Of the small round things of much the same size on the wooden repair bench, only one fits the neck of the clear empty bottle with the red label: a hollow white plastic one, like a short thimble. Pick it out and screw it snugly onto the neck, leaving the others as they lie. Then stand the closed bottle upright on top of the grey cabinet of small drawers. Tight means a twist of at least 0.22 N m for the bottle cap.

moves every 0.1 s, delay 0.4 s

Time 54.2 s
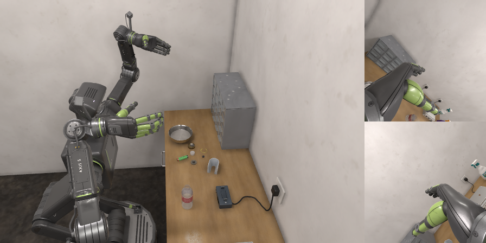C538 R472620421566500575575496434096t515488623i521606624m504606625r487607622l472604602e433677353 L473615541548506413416476452096t515512623i521394624m504394625r487393622l472396602e424677598

hold
R500498500 L500498500
R500493500e500494500 L500493500e500494500
R500487500e500487500 L501487499e500487500
R500482500e500482500 L501482499e500482500
R501477500e501479501 L500477500e501478499
R501474500e502476502 L500474500e502475498
R500475500e501476501 L500474500e501476499
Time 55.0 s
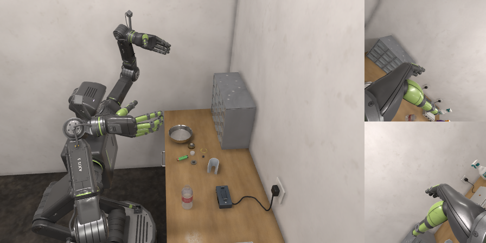C538 R472618421566500575575496434096t515488623i521606624m504606625r487607622l472604602e433676353 L473613541548506413416476452096t515512623i521394624m504394625r487393622l472396602e424676598

R500477500e499478500 L500477500e500478500
R500479499e499480500 L500479500e500480500
R500480499e500481500 L500480500e500481501
R500480500e500480500 L500480500e499480501
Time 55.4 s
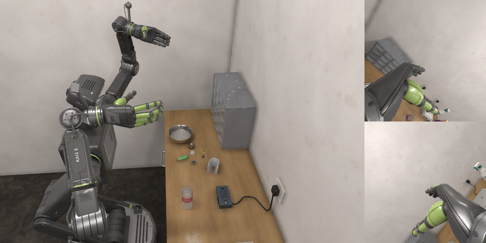C538 R472608421566500575575496434096t515488623i521606624m504606625r487607622l472604602e433667354 L473603541548506413416476452096t515512623i521394624m504394625r487393622l472396602e424667598

R500479500e500479500 L500479500e499480500
R499478500e500479500 L499478500e500479500
R499479500e500479500 L499479499e500479500
R500480500e500480499 L500480499e500480501
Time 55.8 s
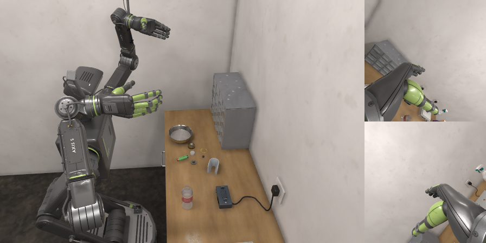C538 R472599421566500575575496434096t515488623i521606624m504606625r487607622l472604602e433658354 L473594541548506413416476452096t515512623i521394624m504394625r487393622l472396602e424658597

R500479499e500479500 L500478500e500479500
R500477499e500478500 L499477500e500478500
R499477500e500478500 L499478500e500478500
R499480500e499479499 L499480500e499480501
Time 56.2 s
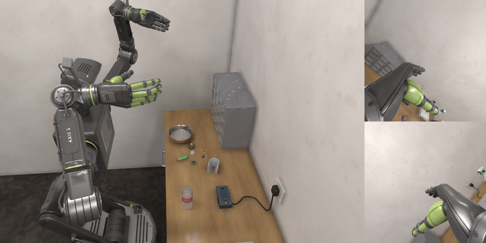C538 R472590421566500575575496434096t515488623i521606624m504606625r487607622l472604602e433649354 L473585541548506413416476452096t515512623i521394624m504394625r487393622l472396602e424649597

R499485500e497483497 L499484500e497484503
R499491500e498490497 L499491500e498490503
hold
hold
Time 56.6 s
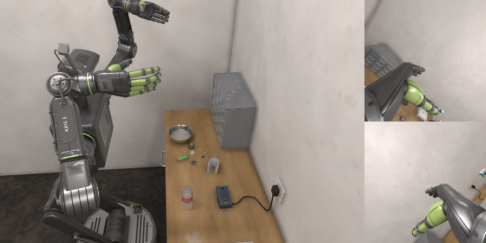C538 R472581421566500575575496434096t515488623i521606624m504606625r487607622l472604602e433639354 L473575541548506413416476452096t515512623i521394624m504394625r487393622l472396602e424639598

hold
hold
L499498499
hold
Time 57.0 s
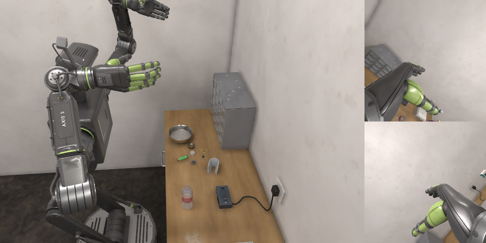C538 R472578421566500575575496434096t515488623i521606624m504606625r487607622l472604602e433635353 L473573541548506413416476452096t515512623i521394624m504394625r487393622l472396602e424635599

Li501500500r500505501
Lm501500500r500528499l501515506
Li502500500m502500500r501560478l505546502
Lr502559452l507563478
Lr504536447l506548454
Ll503521458
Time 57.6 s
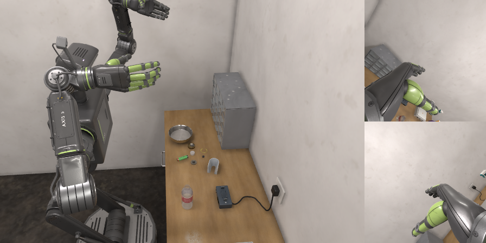C538 R472578421566500575575496434096t515488623i521606624m504606625r487607622l472604602e433635353 L473572541548506413416476452096t515512623i522395624m504394625r487396622l472396602e424635598

Ll501502479
Lr500499497l500499493
R500500501t500509501i500491501m500491500r500491500l500493504 L501502501499500501500t500491501i501512501m500509500l501499496
R502502505498498500500t500506502i500497501m500498500r500494500l500496502 L507509504496500502500t500488501i501515501m500512500
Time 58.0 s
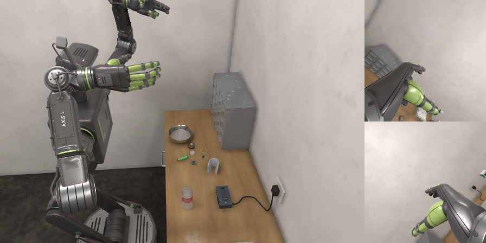C538 R472578421566500575575496434096t515488623i521606624m504606625r487607622l472604602e433635353 L473572541548506413416476452096t515512623i523394624m506394625r490460573l478462574e424635598

R505504509496497500500t500504501i500497501m500498500r500498500l500499501 L513518509493501504500t500487501i500513500m500512500
R506505511495496500500t500504500i500496500m500495500r500496500l500497501 L519525513490501506500t500488500i500511500m500512500
R507505513495496500500t500503500i500495500m500495500l500498501 L522531514488501507500t500487500i500512500m500512500
R507507514495496500500m500495500 L523536515486501508500t500487500i500513500m500512500
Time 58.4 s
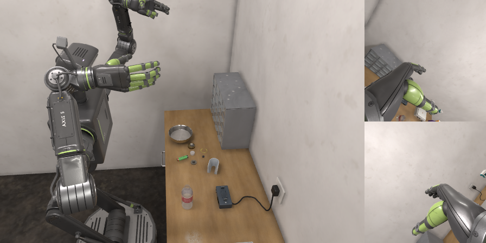C538 R472578421566500575575496434094t515492624i521600625m504602625r488602622l472601604e433635353 L474573541548506412416474452093t515508624i524402626m506398625r490460566l479461560e424635599

R508508515494495500500t500500499m500499500r500498500 L522539515485502509500t500489500i500505500m500512500
R508509516493494500500t500514501i500493501m500495500 L519540514484501509500t500496500i500504500m500505500
R509510517493493501500t500502500i500498500m500499500 L517539512484500509500t500497500m500504500
R509512518493493500500t500513501i500492501m500495500 L515538510484500509500t500499500
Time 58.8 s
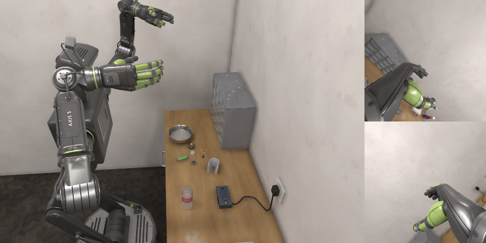C538 R475581427561506579579491439085t515497625i521596626m504598625r488597622l473595607e435635353 L482585546546496412418460459061t515492624i524418625m506414625r490459566l479461560e421645603

R510513519493492500500t500494499i500503499m500501500 L513537508484500509500t500491499i499505499m500506499r500500498l500500499
R510513519494492500500 L511536506484500508500t500498500i500502500m500501500r500501500l500499500
R510514518494491500500 L510535505484499508500i500499500l500500501
R509515518494491499500 L509535503484499508500t500503500r500500501l500500501
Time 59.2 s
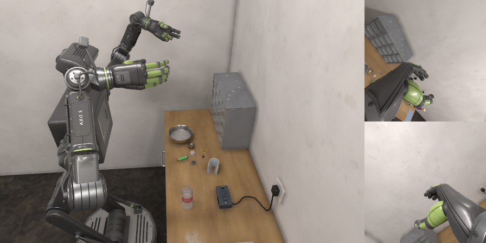C538 R479586434554515583584486448075t515503625i521593626m504595625r488596622l472596607e438636355 L491602553547481414425440472047t515484624i524423625m506422625r490459566l479461560e410656608

R509515518495491499500e505506501 L508533501484499508500t500502500
R508516517495491499500 L508532500484498507500
R508518516496490499500 L507531499483498507500
R509519516497490499500 L507530498483498507500
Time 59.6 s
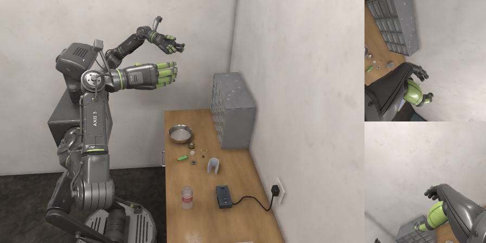C538 R484592443543523587590481461081t515499625i521595625m504595625r488596622l472596607e442638356 L497618556551466421433426488042t515481624i524425625m506424625r490460566l479461560e398660609

R509519515497490499500 L507530496483497507500
R509520515498489499500 L507529495484497507500
R509521513499489499500 L507528494484497507500
R510524511500490498500 L507529494484496508500
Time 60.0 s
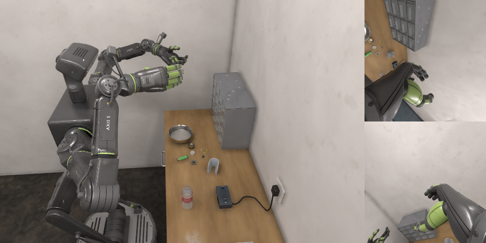C538 R488600451530529591594478475081t515499624i521595625m504595625r488596622l472596607e445642357 L501631557557453433442419507044t515482624i524423625m506424625r490460566l479461560e390660609

R510525509502491498500 L507529493484496508500
R510526508503491498500 L507529492484496508500
R509522505503492499500 L506525492486496507500
R506515502502496499500 L504516495491497505500
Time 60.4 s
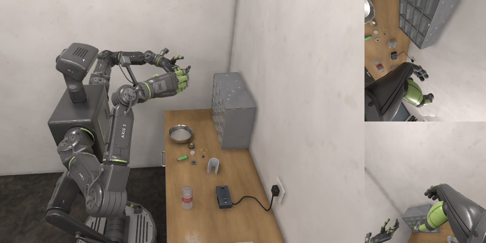C538 R492610458516531594597476491081t515499624i521595625m504595625r488596622l472596607e448648357 L505644556566445448450417525044t515482624i524423625m506424625r490460566l479461560e388660609

R503508500502498499500 L501508497496498503500
R501505499 L499505498498499502500
R501504499501499500500 L499505497497499502500
R501505499501500500500 L500505497497499502500
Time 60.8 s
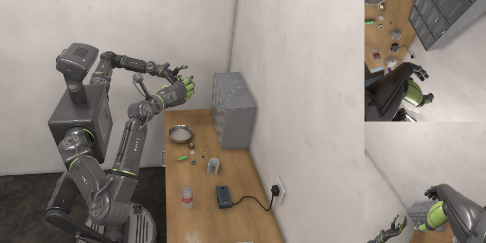C538 R496620461505528596596474502081t515499624i521595625m504595625r488596622l472596607e449657356 L508656553575444465458419540044t515482624i524423625m506424625r490460566l479461560e391661609

R502506499502500500500 L502505496498498502500
R502505499502499500500 L502504496497498502500
R502505498 L501504495497499502500
R502507498501499500500 L500507496497499502500
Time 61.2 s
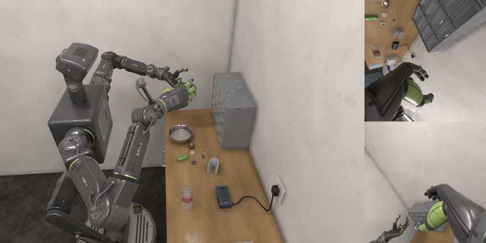C538 R497623461504526597596473503081t515499624i521595625m504595625r488596622l472596607e448659355 L509659553577444469459420544044t515482624i524423625m506424625r490460566l479461560e393661609

R501505499502499499500 L500505498497498501500e502510500
R502506499 L500506497496498502500e503514500
R502507498502500500500e498506499 L500508497495498503500e504511500
R502506498502499500500 L501507497496498503500e504506499
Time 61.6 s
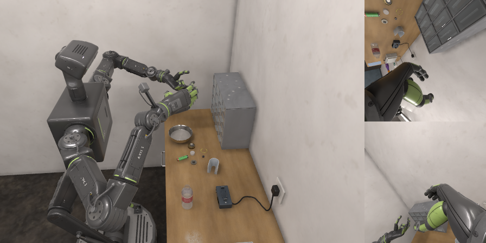C538 R499626461503524597596473503081t515499624i521595625m504595625r488596622l472596607e446660354 L510662551579445473461421547044t515482624i524423625m506424625r490460566l479461560e395660609

R503508498502499500500 L501509497496498503500
R504509498502500500500 L501510496496498503500
R504510497502500499500 L502512495494498504500
R506518495504500500500 L503520492491496507500
